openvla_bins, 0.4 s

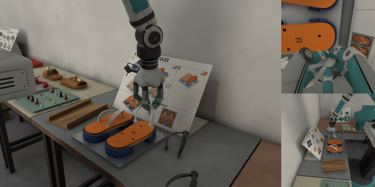R 32 42 801, 3 88 47, 100 0 -6, 16, tips 0 -14 147, 16 -6 147, 10 15 147, -9 12 147, -13 -4 146. Base. Camera 459, 3 -93 -36

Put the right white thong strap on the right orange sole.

106 149 139 129 174 144 1 129 127 128 128 129 128 128 128 128 128 129 128 127 127 129 128 128 128
